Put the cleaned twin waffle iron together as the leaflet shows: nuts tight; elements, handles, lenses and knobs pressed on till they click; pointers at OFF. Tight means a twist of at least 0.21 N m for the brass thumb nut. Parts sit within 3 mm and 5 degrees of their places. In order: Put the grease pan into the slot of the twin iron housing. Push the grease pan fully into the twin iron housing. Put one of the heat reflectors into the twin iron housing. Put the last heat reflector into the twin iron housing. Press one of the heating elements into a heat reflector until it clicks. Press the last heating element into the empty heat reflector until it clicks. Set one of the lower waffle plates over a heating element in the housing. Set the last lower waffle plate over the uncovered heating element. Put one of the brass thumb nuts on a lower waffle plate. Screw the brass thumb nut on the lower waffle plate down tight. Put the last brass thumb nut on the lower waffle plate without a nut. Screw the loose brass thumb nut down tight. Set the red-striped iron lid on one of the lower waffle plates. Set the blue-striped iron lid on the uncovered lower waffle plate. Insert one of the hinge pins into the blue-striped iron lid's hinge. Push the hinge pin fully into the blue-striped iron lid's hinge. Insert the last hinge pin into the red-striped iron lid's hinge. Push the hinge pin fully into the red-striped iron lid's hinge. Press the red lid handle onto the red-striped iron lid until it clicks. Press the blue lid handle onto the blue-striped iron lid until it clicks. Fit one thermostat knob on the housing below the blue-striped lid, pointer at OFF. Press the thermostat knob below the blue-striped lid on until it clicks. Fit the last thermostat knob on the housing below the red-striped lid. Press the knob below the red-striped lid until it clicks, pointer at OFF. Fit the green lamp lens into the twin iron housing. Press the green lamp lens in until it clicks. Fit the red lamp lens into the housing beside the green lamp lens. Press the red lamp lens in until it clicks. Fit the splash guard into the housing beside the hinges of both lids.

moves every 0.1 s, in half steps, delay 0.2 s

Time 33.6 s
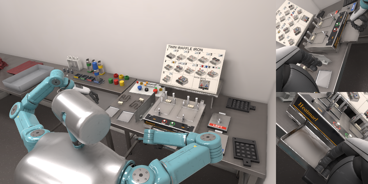C533 R509716446503600508550491586022t515525624i521562625m504562624e553650379 L412654471500600500408500461096t515512623i521394624m504394625e331646454

hold
R511498517
R520498535
R527500545e494492511
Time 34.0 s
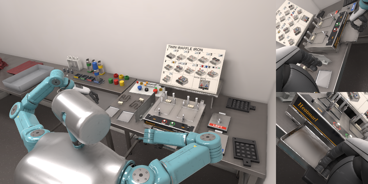C533 R510716447503600508549491586022t515525624i521562625m504562624e553650379 L412654471500600500408500461096t515512623i521394624m504394625e331646454

R527500547
R526498544
R521500537t501513497i499490497m500494497
R513500521t500504499i500497499m500498499
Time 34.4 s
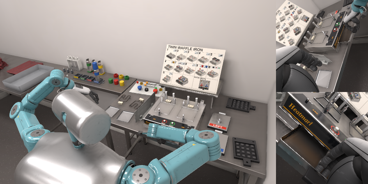C533 R515716457503600508550491586022t515525624i521562625m504562624e551649381 L412654471500600500408500461096t515512623i521394624m504394625e331646454

R503498507t500499500i500501500m500501500
Rt500499500i500501500m500501500
Rt500499500i500502500m500502500
Rt500498500i500502500m500503500
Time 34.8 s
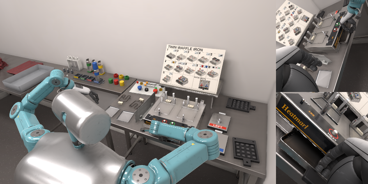C533 R517716460503600508550491586025t515523624i521563625m504563625e551649382 L412654471500600500408500461096t515512623i521394624m504394625e331646454

Ri500502500
hold
R500498500t500501500i500504500m500503500
R499484498t500502500m500503500
R497468493501500497500i500504500
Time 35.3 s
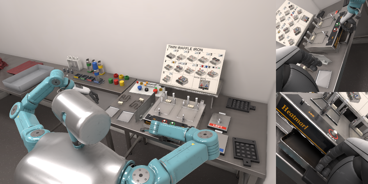C533 R517716460504600509550491586030t515521624i521565625m504566625e551649382 L412654471500600500408500461096t515512623i521394624m504394625e331646454

R486474475507500495500m500502500e505486491
R473490455514500492500t500501500e506498489
R467506440517500489500
R466514441515500490500
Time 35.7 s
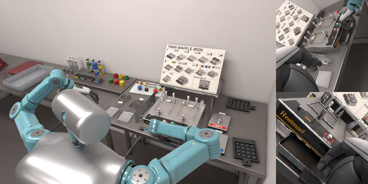C533 R515711456506599512549486586031t515523624i521570625m504569625e552647380 L412654471500600500408500461096t515512623i521394624m504394625e331646454

R476522462510500494500
R490530485505500496500
R505528507
R514520525e496502506
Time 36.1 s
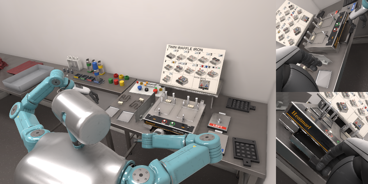C533 R509714447512597522548475584031t515524624i521570625m504570625e552653380 L412654471500600500408500461096t515512623i521394624m504394625e331646454

R520510535e497494508
R523502541e495494509
R523500541m500502501e498496505
R520502535m500503502e498496505
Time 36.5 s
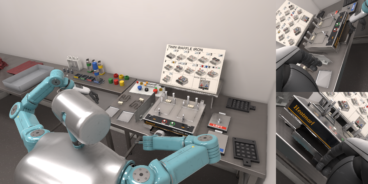C533 R512717452513597522548474584030t515524624i521570625m504567624e551653381 L412654471500600500408500461096t515512623i521394624m504394625e331646454

R517502526
R512504519m500504502
R506502510m500502501
hold
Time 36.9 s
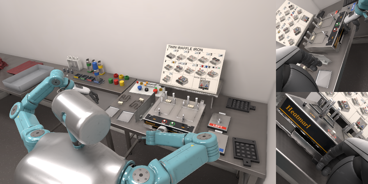C533 R516717459513597522548474584031t515524624i521570625m504569625e551652382 L412654471500600500408500461096t515512623i521394624m504394625e331646454

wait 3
Li501500500
Rm500502500 Li502500500m501500500
Lm502500500
Li502500500
hold
Rm500503501
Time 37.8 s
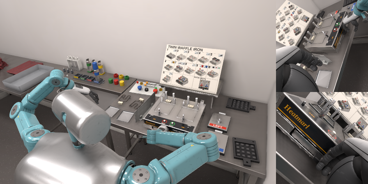C533 R517718459513597522548474584031t515524624i521570625m504570625e551652382 L412654471500600500408500461096t515512623i524395624m506394625e331646454

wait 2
R496500495
R493498488
R494482490m499500500
R500462494500502500500m500498499
